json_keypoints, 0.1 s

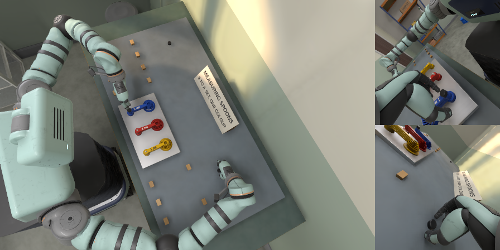R 693 -283 25, 0 0 -100, 26 97 0, 19, tips 12 18 104, 13 61 105, 5 36 63. L 445 125 94, 0 0 -100, 0 100 0, 25, tips 12 -13 104, 13 -65 106, 5 -36 62. Base. Camera 478 -265 898, 19 24 -95, 90 -42 8
{"right": {"points": [693.4, -282.6, 144.9, 688.1, -301.1, 24.9, 698.2, -263.9, 24.9], "thumb": [12.4, 17.6, 104.5], "index": [12.9, 61.2, 105.2], "middle": [5.2, 36.3, 62.6]}, "left": {"points": [444.7, 124.7, 213.8, 445.0, 147.4, 93.9, 445.1, 102.6, 93.8], "thumb": [12.5, -13.4, 104.2], "index": [12.6, -65.4, 105.9], "middle": [5.4, -36.2, 62.4]}, "base": [0.0, 0.0, 0.000]}

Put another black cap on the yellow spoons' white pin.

{"right": {"points": [693.7, -282.5, 144.5, 689.1, -298.3, 24.5, 697.6, -266.6, 24.5], "thumb": [12.4, 22.6, 104.5], "index": [12.9, 57.1, 105.1], "middle": [5.6, 36.4, 62.5]}, "left": {"points": [445.1, 124.7, 213.4, 445.3, 145.2, 93.5, 445.4, 104.7, 93.4], "thumb": [12.5, -15.4, 104.2], "index": [12.6, -60.4, 105.0], "middle": [5.4, -36.2, 62.5]}, "base": [-0.1, -0.1, 0.000]}
